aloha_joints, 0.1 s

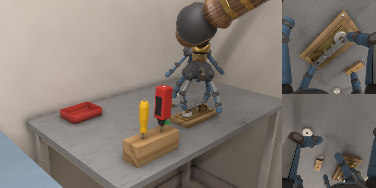R joints 107 97 -136 117 72 -46 -91, 268 -650 119, 0 0 -100, -26 96 0, 53, tips 0 -37 178, 144 0 159, 0 36 179, -144 0 159. L joints -34 58 -88 71 58 -83 -28, 297 -407 74, 1 1 -100, 71 71 2, 122, tips 0 71 179, 116 0 177, 0 -70 178, -116 0 177. Torso joints 515. Base. Camera 496 803 519, 2 -95 -32, -100 -3 2
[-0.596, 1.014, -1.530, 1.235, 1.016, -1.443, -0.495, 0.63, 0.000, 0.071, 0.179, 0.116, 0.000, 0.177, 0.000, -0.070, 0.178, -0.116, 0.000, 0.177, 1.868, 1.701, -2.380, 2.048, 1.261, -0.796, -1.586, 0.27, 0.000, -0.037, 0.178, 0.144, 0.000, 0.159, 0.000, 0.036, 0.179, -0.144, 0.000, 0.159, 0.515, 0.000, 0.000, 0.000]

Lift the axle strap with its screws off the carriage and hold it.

[-0.581, 1.009, -1.524, 1.247, 1.021, -1.435, -0.504, 0.55, 0.000, 0.057, 0.177, 0.115, 0.000, 0.177, 0.000, -0.049, 0.175, -0.115, 0.000, 0.177, 1.868, 1.701, -2.380, 2.048, 1.260, -0.796, -1.586, 0.28, 0.000, -0.036, 0.178, 0.146, 0.000, 0.157, 0.000, 0.036, 0.179, -0.146, 0.000, 0.157, 0.515, 0.000, 0.000, 0.000]
